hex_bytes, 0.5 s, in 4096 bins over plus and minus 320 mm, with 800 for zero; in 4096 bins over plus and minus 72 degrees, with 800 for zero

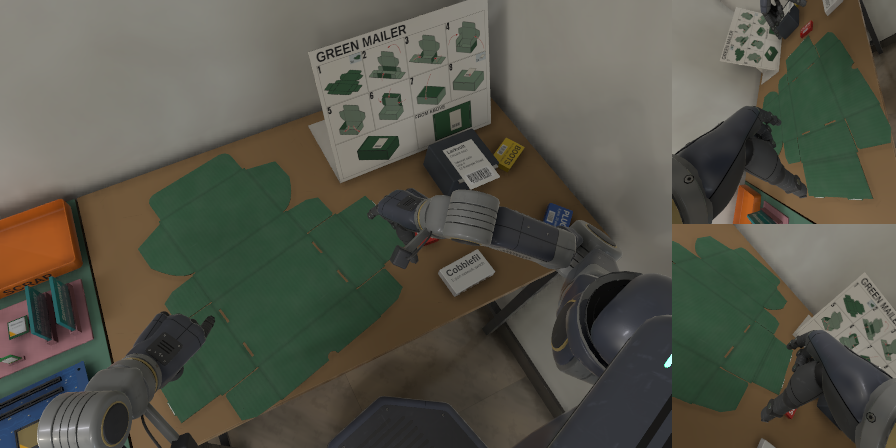R 100 751 378, 0 100 0, -63 0 77, 72, tips 15 -12 123, 15 105 124, 6 43 74, -10 40 66, -21 39 60. L -242 718 159, -24 96 17, -55 1 -84, 72, tips 15 12 123, 15 -105 124, 6 -44 75, -10 -40 66, -21 -39 60. Base. Camera 883, -1 88 47, 100 1 0

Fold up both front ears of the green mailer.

80080080080080080040A8008008008008008008008008008008008008008008009908848A185B96182E40F800800800800800800800800800800800800800800800800800800
